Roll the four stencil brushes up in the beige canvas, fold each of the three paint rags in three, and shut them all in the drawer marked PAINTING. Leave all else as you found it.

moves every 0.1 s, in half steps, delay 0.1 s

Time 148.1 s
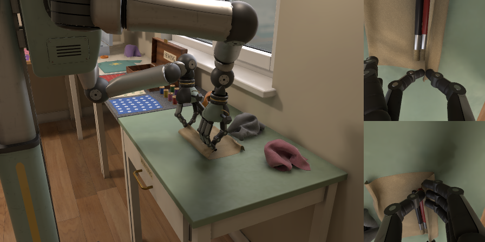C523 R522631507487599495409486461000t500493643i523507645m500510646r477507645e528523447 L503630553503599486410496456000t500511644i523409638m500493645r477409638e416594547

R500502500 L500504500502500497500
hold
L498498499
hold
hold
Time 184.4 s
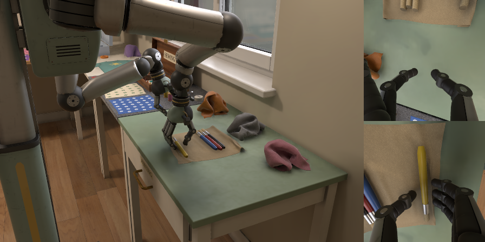C523 R493636519495600498406495465030t500475645i523522647m500523647r477523647e523529462 L484626577530595495414525456025t500522645i523397629m500479647r477397629e396596533

R498506499t500504499i500498499m500498499r500498499
Rt500500501i500501500m500500501r500500501
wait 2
Rt500499501
Rt500498501
R495502497m500500499
R491502495
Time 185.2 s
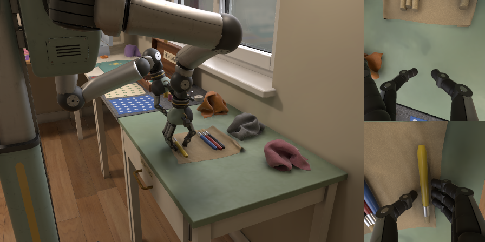C523 R493637520496600498406495465027t500477645i523521646m500522647r477522647e522530462 L484626577530595495414525456025t500522645i523397629m500479647r477397629e396596533

R486502492
R483504490
R480504491
R478504490
R479504488t500501500
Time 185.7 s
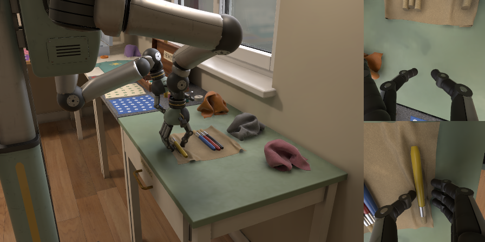C523 R490637518496600498406496465029t500475645i523521646m500522646r477522647e522531462 L484626577530595495414525456025t500522645i523397629m500479647r477397629e396596533

R479504488
R481504489t500502500
R481504489
R479504488t500503500
R479504488
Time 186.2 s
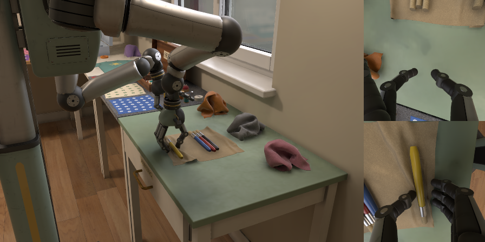C523 R486637516496600498406496465029t500475645i523521646m500522646r477522647e522532462 L484626577530595495414525456025t500522645i523397629m500479647r477397629e396596533

R481504489
R481504489
R481504489t500502500
R481504489t500502500
R483504490
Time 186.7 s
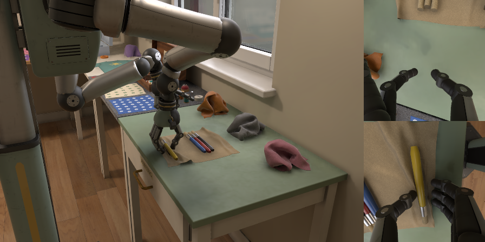C523 R482637514496600498406496465028t500476645i523521646m500522646r477522647e522533462 L484626577530595495414525456025t500522645i523397629m500479647r477397629e396596533

R486504492
hold
hold
hold
R499500497498498503500
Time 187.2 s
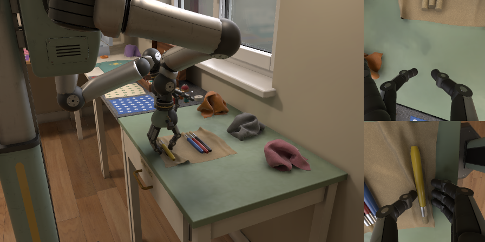C523 R480637514496600498406496465028t500477645i523521646m500522646r477522647e522534462 L484626577530595495414525456025t500522645i523397629m500479647r477397629e396596533

R501496498497494505500
R502496501
hold
Rt500499500
hold
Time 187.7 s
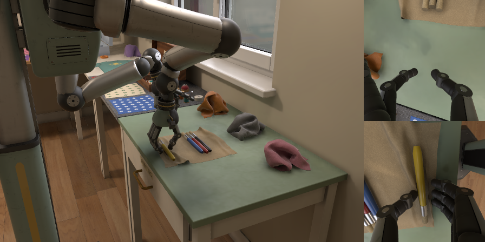C523 R480637514494600497407493463026t500478645i523521646m500522646r477522647e522533462 L484626577530595495414525456025t500522645i523397629m500479647r477397629e396597533

hold
hold
Rt500502500i500499501m500499501r500497500
Rt500506500i500496501m500496501r500494500
Rm500496500r500494499
Rt500506500i500494500m500494500r500494500
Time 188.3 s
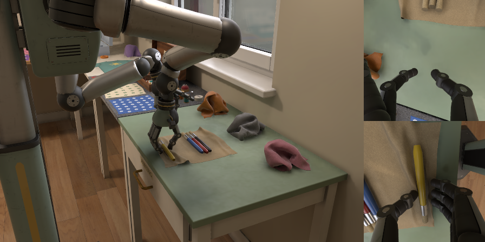C523 R480637514494600497407493463023t500479645i523520647m500520647r477519647e522533462 L484626577530595495414525456025t500522645i523397629m500479647r477397629e396596533

Rt500506500i500494500m500494500r500494500
Rt500506500i500494500m500495500r500495500
Rt500503500i500494500m500494500r500494500
Rt500500499i500499499m500494499r500493499
Rt500505498i500496499m500497499r500496499
